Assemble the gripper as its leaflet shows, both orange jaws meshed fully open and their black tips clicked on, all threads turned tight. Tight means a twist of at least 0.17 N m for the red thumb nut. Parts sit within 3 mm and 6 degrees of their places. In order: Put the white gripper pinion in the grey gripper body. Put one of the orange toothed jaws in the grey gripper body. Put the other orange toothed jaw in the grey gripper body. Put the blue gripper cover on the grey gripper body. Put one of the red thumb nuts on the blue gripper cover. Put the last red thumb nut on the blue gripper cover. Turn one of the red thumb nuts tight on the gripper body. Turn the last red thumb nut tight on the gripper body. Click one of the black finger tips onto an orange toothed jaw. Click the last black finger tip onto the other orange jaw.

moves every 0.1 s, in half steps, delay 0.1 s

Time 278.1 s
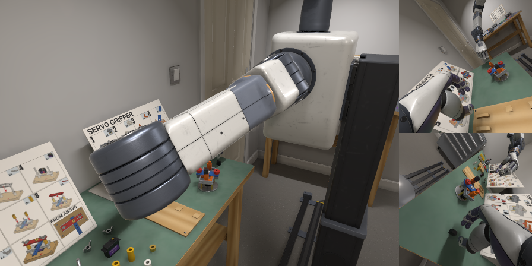C523 R519636505478597514447500415025t515527624i523567625m506567626r490540566l479539560e597549562 L463610427509591539479540411030t515476625i523431626m507431625r490459566l479461560e482544320

R500530502498500502500e505524495
R500540502
R500540502
R500532500
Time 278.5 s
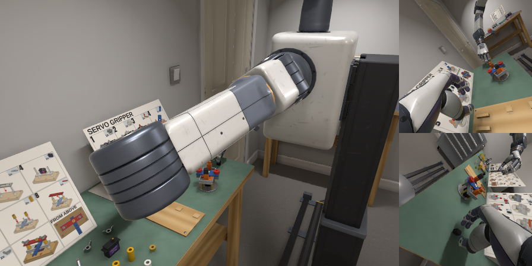C523 R519642505477597513448499415025t515527624i523567625m506567626r490540566l479539560e598552562 L463610427509591539479540411030t515476625i523431626m507431625r490459566l479461560e482544320

R500524500
R500512500
hold
hold
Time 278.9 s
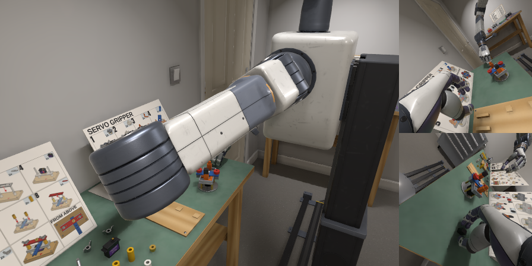C523 R519646505477596513448499415025t515527624i523567625m506567626r490540566l479539560e597555561 L463610427509591539479540411030t515476625i523431626m507431625r490459566l479461560e482544320

hold
Rt500504500i500496500m500494499
hold
Ri500496500m500495500
Rt500503500i500496500m500496500
Rt500503500i500496500m500496500
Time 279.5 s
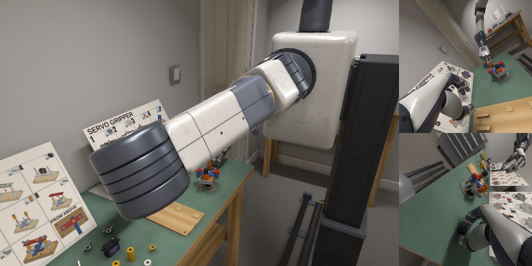C523 R519646505477596513448499415016t515530624i523563625m506561625r490540566l479539560e597555561 L463610427509591539479540411030t515476625i523431626m507431625r490459566l479461560e482544320

Ri500496500m500495500
Rt500503500i500496500m500495500
Rt500503500i500496500m500495500
Rt500499500i500495500m500501500
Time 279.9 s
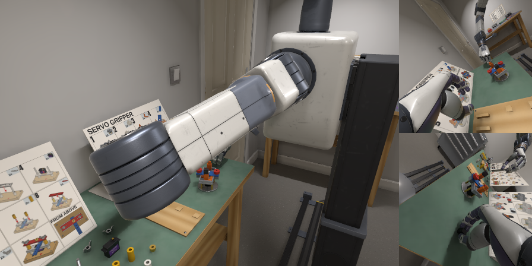C523 R519646505477596513448499415009t515533624i523558625m506556625r490540566l479539560e597555561 L463610427509591539479540411030t515476625i523431626m507431625r490459566l479461560e482544320

Rt500504499i500499499m500498499
Rt501510497i499498498m499496497r500501498l500500498
Rt502516495i499496498m499493497r500500497l500500497
Rr500500497
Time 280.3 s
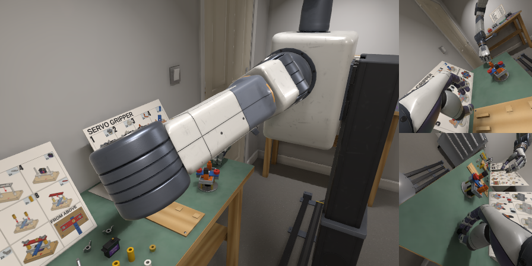C523 R519646505477596513447499415008t515533624i524557625m506555625r490540565l479539559e597555561 L463610427509591539479540411030t515476625i523431626m507431625r490459566l479461560e482544320

Rt501513496i499494498r500500497l501500497
R500498500r500500497
R500494500r500500497l501501498
R500486500m500493497r500500497l500500498
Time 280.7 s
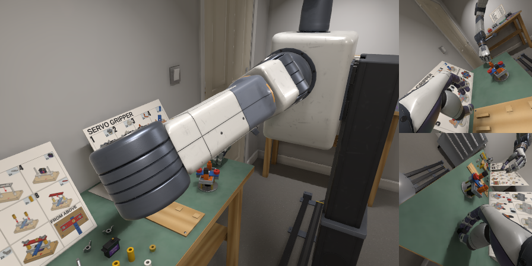C523 R519646505477596513448499415006t515535624i523557625m506555625r490540561l479539555e597555561 L463610427509591539479540411030t515476625i523431626m506431625r490459566l479461560e482544320

R500478500
R500468500r500501497l500500498
R500460500e505476505
R500464500
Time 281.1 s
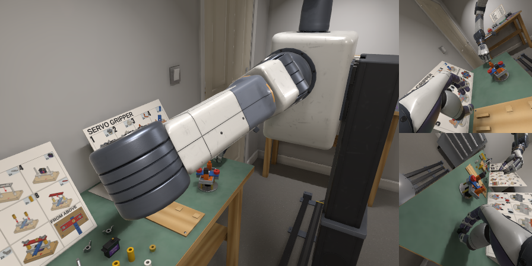C523 R519642505477596513447499415006t515535624i523557625m506555625r491540558l479539553e598553561 L463610427509591539479540411030t515476625i523431626m507431625r490459566l479461560e482544320

R500480500r499501499l500501499
hold
hold
Rr500501499l500501499
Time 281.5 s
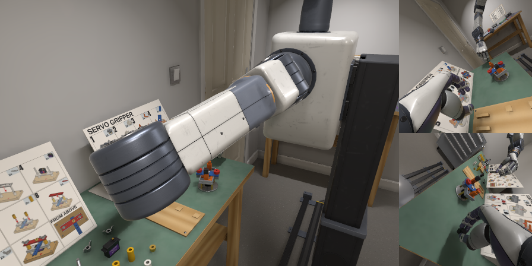C523 R520637505477596513448499415006t515535624i523557625m506555625r490542557l479541552e599550562 L463610427509591539479540411030t515476625i523431626m507431625r490459566l479461560e482544320

R500496498
R499478492500492498500
R493456481500484498500
R485440460500478498500
R478436441500476498500e448474503
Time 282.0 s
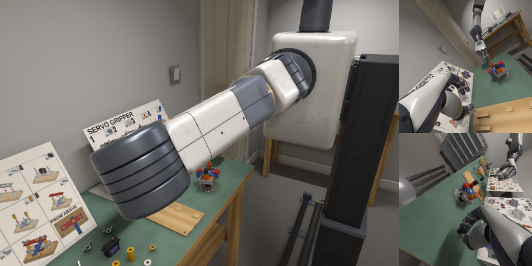C523 R519632502477597512453499412006t515535624i523557625m506555625r490542556l478541551e598548562 L464610427509592539479540411030t515476625i523431626m507431625r490459566l479461560e482544320

R473436425500474498500
R470442418500474498500
R469452412498476498500
R469464414498476498500e408496481
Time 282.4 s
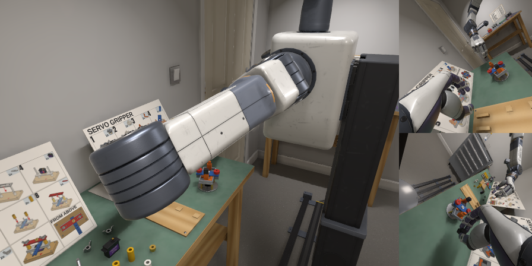C523 R513620488476597507469500405006t515535624i523557625m506555625r490542556l478541551e586544562 L463610427509592539479540411030t515476625i523431626m507431625r490459566l479461560e482544320

R475486423498474498500e413500478
R478508441500476498500e425506476
R488526465500484498500e452512482
R496530487500492500500e478514489
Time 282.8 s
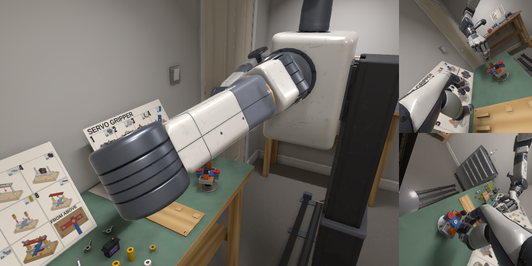C523 R508618474477597503485499401006t515535624i523557625m506555625r490542556l478541551e569544558 L463610427509592539479540411030t515476625i523431626m507431625r490459566l479461560e482544320

R500522500e497514496
hold
hold
hold
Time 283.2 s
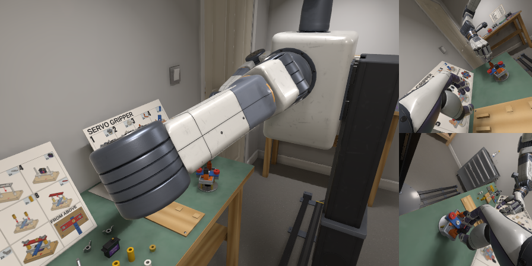C523 R508622473477597502487499401006t515535624i523557625m506555625r490542556l478541551e566547557 L464610428509592539479540411030t515476625i523431626m507431625r490459566l479461560e482544320

hold
R500500498500498502500
R502500498500496502500
R502502498500496502500
